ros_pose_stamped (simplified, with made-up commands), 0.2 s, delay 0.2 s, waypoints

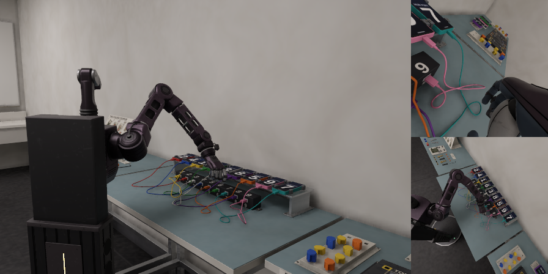R 278 -461 128, 1 0 -100, -68 -73 -1, 28, tips 13 11 91, 13 67 91, 6 37 63, -9 34 55, -18 33 50. Base. Camera -1143 -647 569, 97 16 -17, 17 -99 1
pose: {position: {x: 0.2784, y: -0.4614, z: 0.1280}, orientation: {x: -0.930, y: 0.368, z: -0.005, w: 0.002}}
gripper: {position: 0.0284}
thumb: {thumb_x: 0.0125, thumb_y: 0.0109, thumb_z: 0.0905}
index: {index_x: 0.0132, index_y: 0.0673, index_z: 0.0914}
middle: {middle_x: 0.0056, middle_y: 0.0367, middle_z: 0.0627}
ring: {ring_x: -0.0087, ring_y: 0.0337, ring_z: 0.0554}
little: {little_x: -0.0181, little_y: 0.0330, little_z: 0.0497}
base: {forward: 0.0000, left: 0.0000, turn_left: 0.000}

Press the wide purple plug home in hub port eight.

pose: {position: {x: 0.2638, y: -0.4500, z: 0.1305}, orientation: {x: -0.929, y: 0.369, z: -0.003, w: 0.002}}
gripper: {position: 0.0287}
thumb: {thumb_x: 0.0124, thumb_y: 0.0105, thumb_z: 0.0905}
index: {index_x: 0.0132, index_y: 0.0675, index_z: 0.0913}
middle: {middle_x: 0.0056, middle_y: 0.0367, middle_z: 0.0628}
ring: {ring_x: -0.0087, ring_y: 0.0336, ring_z: 0.0554}
little: {little_x: -0.0174, little_y: 0.0331, little_z: 0.0491}
base: {forward: 0.0001, left: -0.0001, turn_left: 0.001}
